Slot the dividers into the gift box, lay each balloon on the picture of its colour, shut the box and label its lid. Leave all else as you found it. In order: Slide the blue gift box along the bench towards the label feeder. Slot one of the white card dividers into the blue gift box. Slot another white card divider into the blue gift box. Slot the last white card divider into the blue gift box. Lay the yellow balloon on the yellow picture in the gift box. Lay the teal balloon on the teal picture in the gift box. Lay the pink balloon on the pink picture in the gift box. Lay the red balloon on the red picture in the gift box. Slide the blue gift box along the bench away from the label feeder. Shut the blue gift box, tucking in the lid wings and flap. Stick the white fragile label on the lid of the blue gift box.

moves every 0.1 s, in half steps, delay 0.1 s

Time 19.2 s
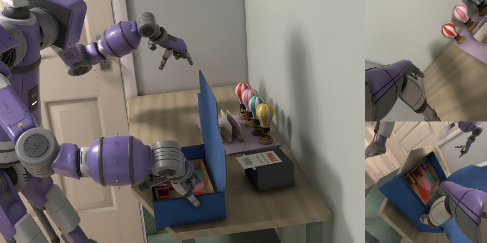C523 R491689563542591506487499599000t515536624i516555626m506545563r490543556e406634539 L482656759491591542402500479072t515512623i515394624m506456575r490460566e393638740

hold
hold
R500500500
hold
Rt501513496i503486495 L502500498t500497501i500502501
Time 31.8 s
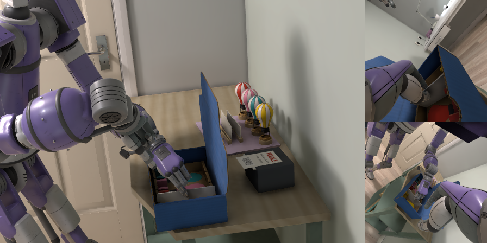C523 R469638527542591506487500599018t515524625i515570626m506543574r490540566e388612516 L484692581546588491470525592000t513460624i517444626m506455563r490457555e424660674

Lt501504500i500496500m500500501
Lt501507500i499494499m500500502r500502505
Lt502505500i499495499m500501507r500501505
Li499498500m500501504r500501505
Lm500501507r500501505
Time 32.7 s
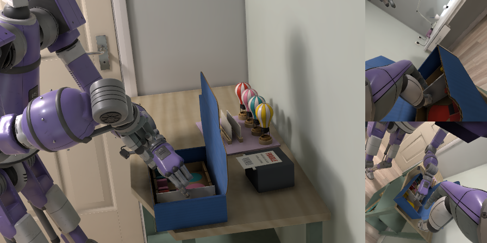C523 R469638527542591506487500599018t515524625i515570626m506543574r490540566e388612516 L484692581546588491470525592004t515467624i516439626m506456573r490460565e424660674

L500478500
L500466502500498502500
L502458514502494502500
L503454530502490502500e513494518
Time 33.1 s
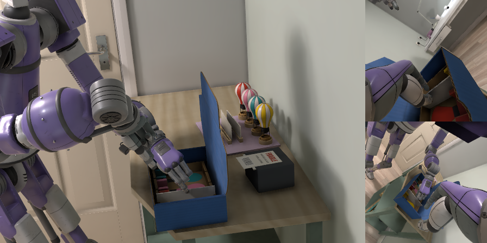C523 R469638527542591506487500599018t515524625i515570626m506543574r490540566e388612516 L484687581545589491469525592005t515467625i516439626m506456574r490460566e425659674

L502462559503484504500e516492542
L503472585505476505500e497502549
L504484603507470505500e470512546
L502492615507464505500e460514550
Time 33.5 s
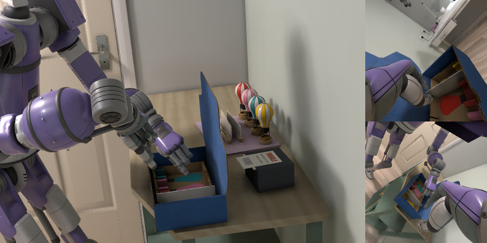C523 R469638527542591506487500599018t515524625i515570626m506543574r490540566e388612516 L485679592544590498459522588005t515467625i516439626m506456574r490460566e426659681

L502494624507462505500
L502498626507460505500
L502500624507460503500
L499502622507460503500
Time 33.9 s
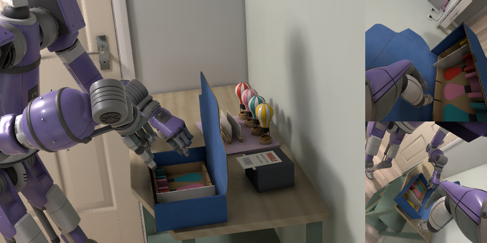C523 R469638527542591506487500599018t515524625i515570626m506543574r490540566e388612516 L485678617540591513437517575005t515467625i516439626m506456574r490460566e418661692

L501504622506460501500
L504504625506458501500
L512506624506458499500
L519506619505458495500
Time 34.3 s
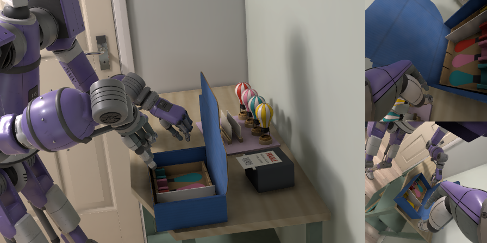C523 R469638527542591506487500599018t515524625i515570626m506543574r490540566e388612516 L485678646532591528416514552005t515467625i516439626m506456574r490460566e409660705

L535506616505456493500e485492531
L550504611503456491500e498492523
L567504602502458487500e512494508
L578504594501460486500
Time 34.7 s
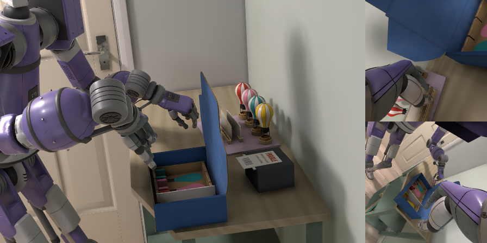C523 R469638527542591506487500599018t515524625i515570626m506543574r490540566e388612516 L492679667527589537406517528005t515467625i516439626m506456574r490460566e407659710

L586502586499462484500
L592502581497464484500
L583508569498470486500
L573512558498474488500
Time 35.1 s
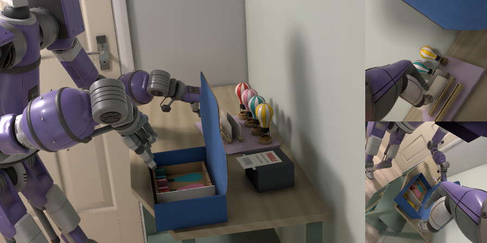C523 R469638527542591506487500599018t515524625i515570626m506543574r490540566e388612516 L509679686525586544404527501005t515467625i516439626m506456574r490460566e413658707

L552518540498482490500
L530520523499490494500
L512516508499496496500
L505504503
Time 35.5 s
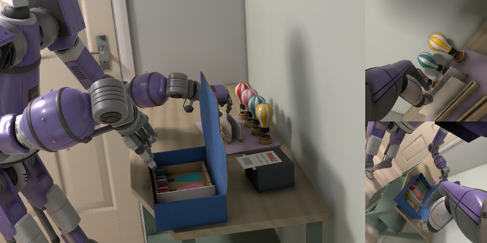C523 R469638527542591506487500599018t515524625i515570626m506543574r490540566e388612516 L521683696524586546406533487005t515467625i516439626m506456574r490460566e419658703

hold
hold
L502506498499500504500
L502512500499500506500
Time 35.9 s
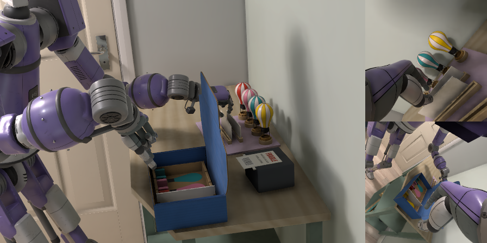C523 R469638527542591506487500599018t515524625i515570626m506543574r490540566e388612516 L521683696524585546407534486005t515467625i516439626m506456574r490460566e419658703

L502518500499500508500
L500524500499500508500
L500528500499500506500e506498501
L500528500
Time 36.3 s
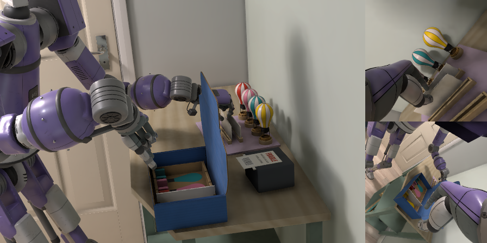C523 R469638527542591506487500599018t515524625i515570626m506543574r490540566e388612516 L521687696519587545405528486005t515467625i516439626m506456574r490460566e420657702

L500520500
L500512500
L500506500
hold
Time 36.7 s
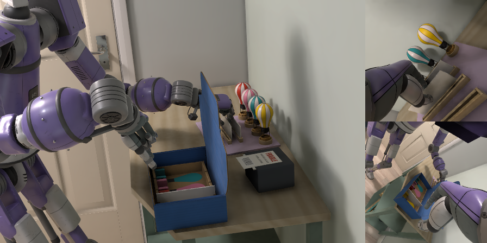C523 R469638527542591506487500599018t515524625i515570626m506543574r490540566e388612516 L521691696519587545405528486005t515467625i516439626m506456574r490460566e420657702

hold
hold
L496500499t500494500i500506500
L491502497
L487502498t500493500i501507500
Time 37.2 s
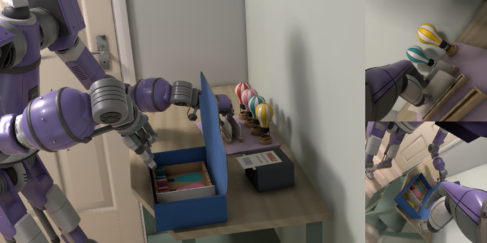C523 R469638527542591506487500599018t515524625i515570626m506543574r490540566e388612516 L521691696519587545405528486000t515465625i516442626m506456574r490460566e420658702

L487502498t500494499i501506499
Lt501493498i502508498
L498500500t502483493i503518492m500500498r500500498
Lt503474488i505526487m500500497r500500497
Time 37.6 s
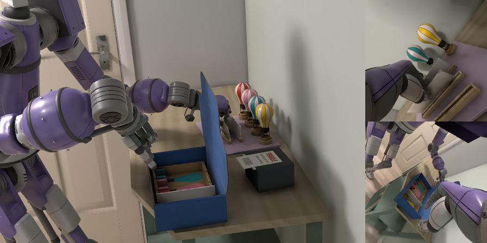C523 R469638527542591506487500599018t515524625i515570626m506543574r490540566e388612516 L519692695519587545405528486000t515460625i517446626m506456574r490460566e418658703

Lt503472486i505528485m500500497r500500497
L500498500m500500497r500500497
L500494500t503473487m500500497r500500497
L500488500i505528485m500500497r500500497
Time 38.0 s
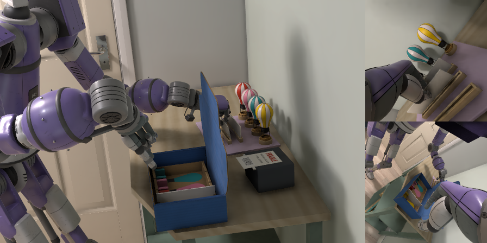C523 R469638527542591506487500599018t515524625i515570626m506543574r490540566e388612516 L519691695519587545405528486000t515459624i517447626m506456569r490460561e418658703

L500474500m500500497r500500497
L498458498
L490448490500504502500m500500497r500499498
L475446476500506502500
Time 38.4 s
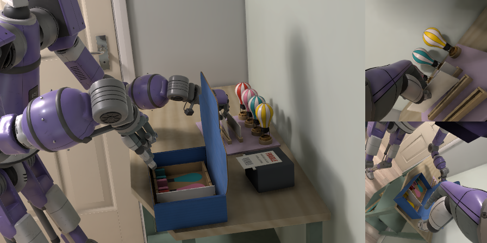C523 R469638527542591506487500599018t515524625i515570626m506543574r490540566e388612516 L518685695519587545405528486000t515459624i517447626m506456566r490460558e419658704

L454454457500512502500
L436466438500516502500t505474487m500499498r500499499
L422474425501520504500e462510505
L416480415499522504500e462510501
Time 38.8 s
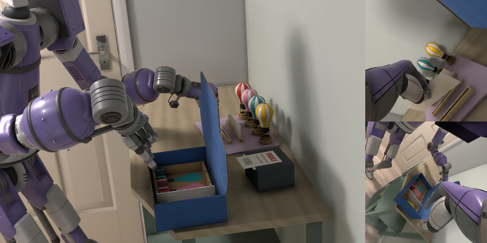C523 R469638527542591506487500599018t515524625i515570626m506543574r490540566e388612516 L508676685522587543404526495000t514459624i517447626m506456564r490458557e415659705

L415482411499526504500r500499499
L423482408499526504500
L433480398496530503500
L444480392496530503500
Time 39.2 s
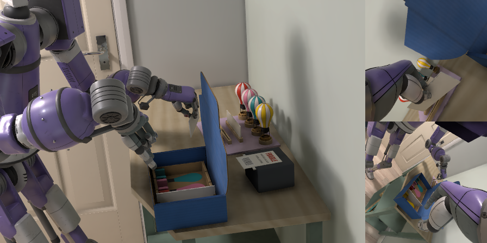C523 R469638527542591506487500599018t515524625i515570626m506543574r490540566e388612516 L491672666527588538404524513000t514459624i517447626m506455563r490457556e407661704

L454482388499532504500e508510462
L459486385499536504500e515508461
L461492381498542502500e516506463
L465498380500546502500e514504465
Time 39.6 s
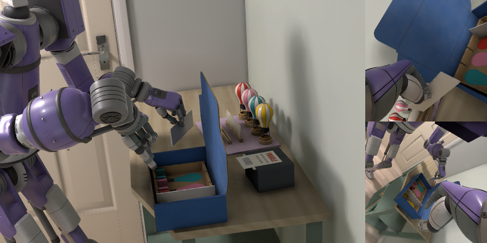C523 R469638527541591506487500599018t515524625i515570626m506543574r490540566e388612516 L482669643534589530409523536000t514459624i517447626m506455563r490457556e408663696

L473498383500552500500e524498473
L482500385498560498500
L493506390498566498500
L504510394496566501500
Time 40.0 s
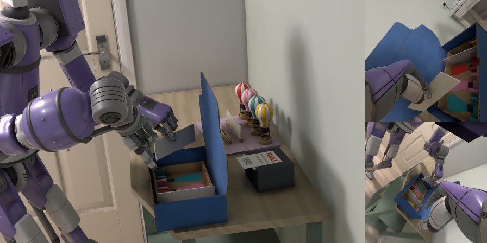C523 R469638527542591506487500599018t515524625i515570626m506543574r490540566e388612516 L477669615544589512435523572000t514459624i517447626m506455563r490457556e415662690

L514522408496560501500
L517534426496552501500
L516544452498538500500
L512548474498522500500
